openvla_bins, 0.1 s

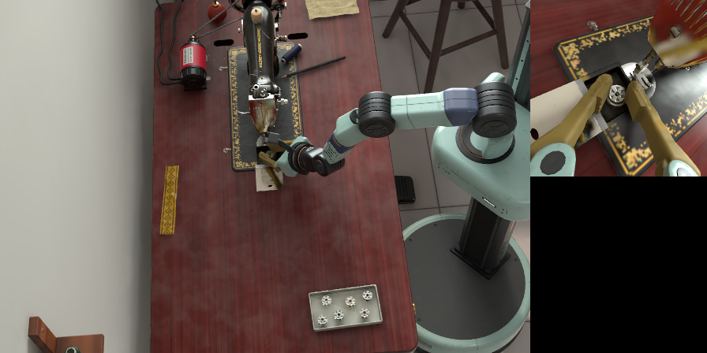R 12 -56 2072, -56 -11 82, 61 -72 32, 18. Camera 1773, -7 -50 -86

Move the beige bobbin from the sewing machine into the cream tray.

128 127 127 128 128 128 26
